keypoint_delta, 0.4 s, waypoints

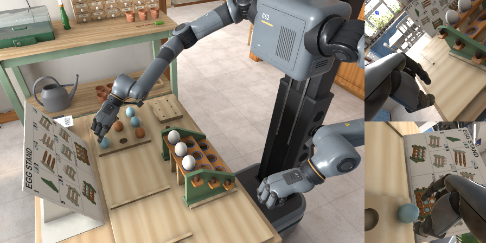R -334 724 809, -43 90 0, -29 -14 -95, 29, tips 17 15 123, 26 78 125, 6 44 75, -13 40 66. L 231 658 446, -13 99 -3, 98 13 14, 10, tips 17 -27 123, 25 -64 125, 6 -44 75, -13 -40 66. Base. Camera 812, -1 63 77, 100 2 0

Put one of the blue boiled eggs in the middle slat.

R500529497501501507498501498t500500500i500499500m500500500r500500500 L500500500495500499504501500t500500500i500499500m500500500r500500500 B500500500
